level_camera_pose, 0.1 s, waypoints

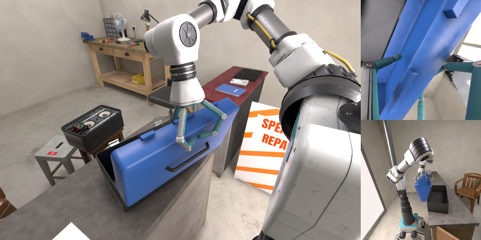R 41 342 353, 17 97 -20, 62 -26 -74, 53, tips 0 -67 200, 14 8 146, -13 8 146. Base. Camera 584, -1 55 83, 100 1 0
R510585338517597480562474426053t500500500i500500500m500500500 B500500500

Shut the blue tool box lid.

R507584342517597480562474426053
